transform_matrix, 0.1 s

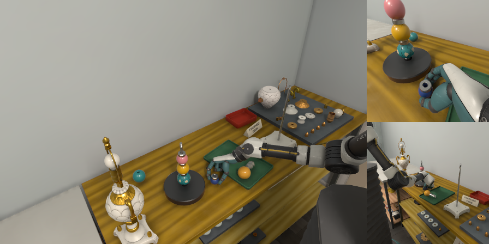R 467 -347 19, 17 57 -81, 96 -29 0, 32, tips 15 22 124, 24 69 125, 6 69 125, -10 42 56, -22 42 51. Base. Camera 302 373 855, 31 -75 -58, -94 -34 -6
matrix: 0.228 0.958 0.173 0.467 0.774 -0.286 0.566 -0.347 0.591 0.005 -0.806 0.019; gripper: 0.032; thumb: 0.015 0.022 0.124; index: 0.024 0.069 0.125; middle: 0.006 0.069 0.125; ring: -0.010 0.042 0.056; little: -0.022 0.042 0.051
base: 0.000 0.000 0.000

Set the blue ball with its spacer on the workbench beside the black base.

matrix: 0.231 0.958 0.169 0.466 0.774 -0.286 0.565 -0.347 0.589 0.000 -0.808 0.020; gripper: 0.036; thumb: 0.015 0.019 0.124; index: 0.024 0.073 0.125; middle: 0.006 0.072 0.125; ring: -0.011 0.042 0.056; little: -0.021 0.041 0.052
